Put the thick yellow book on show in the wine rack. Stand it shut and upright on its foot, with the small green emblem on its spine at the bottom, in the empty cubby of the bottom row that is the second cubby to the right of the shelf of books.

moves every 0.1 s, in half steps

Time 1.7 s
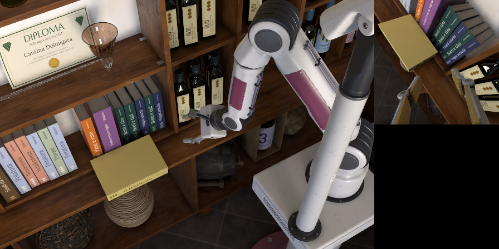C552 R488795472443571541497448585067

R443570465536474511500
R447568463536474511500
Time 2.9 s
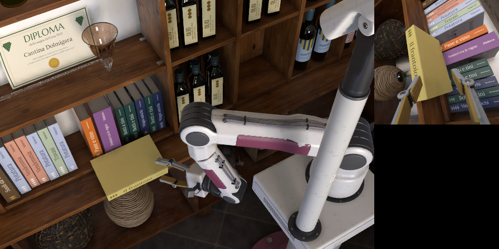C552 R466829452413525543488405531067

R467560467536480517500
R468560469536480517500
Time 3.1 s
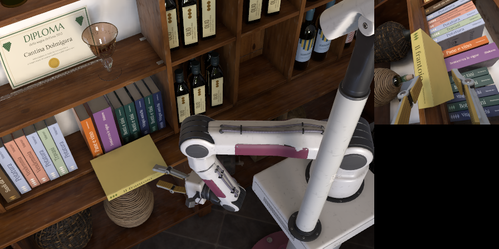C552 R463834449410515540492402519067

R470556470536482517500
R472554472536482517500
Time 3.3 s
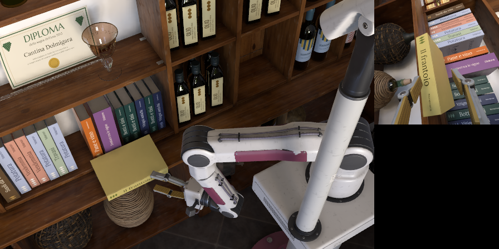C552 R460839447407506536497400508067

R476546476532486515500
R482540480526488512500
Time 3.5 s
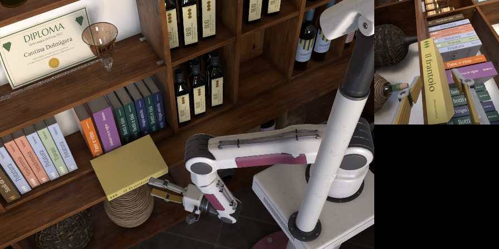C552 R458843444405498532502400497067

R486528486520492510500
R492520490514494506500
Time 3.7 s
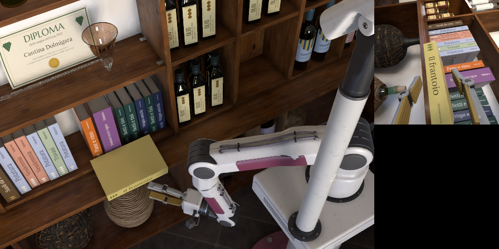C552 R456846443405492529505401491067

R494510494510496504500
hold
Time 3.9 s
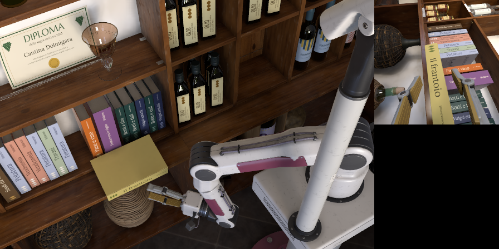C552 R456847442405490528507401487067

hold
hold
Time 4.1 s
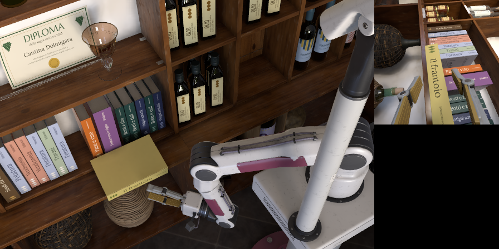C552 R456847442404489527507401486067

R496500506
R492498512
